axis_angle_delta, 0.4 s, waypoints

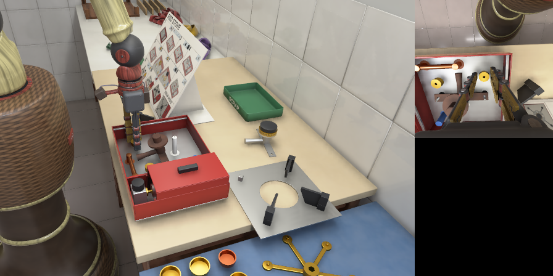R 412 -106 37, 0 0 -100, -22 98 0, 34. Base. Camera 473 -925 632, 15 80 -58, 99 -15 5

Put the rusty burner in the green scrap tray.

position: 0.3 -0.2 3.7; rotation: -0.08 -0.70 0.71 0.1
base: 0.0 0.0 0.0
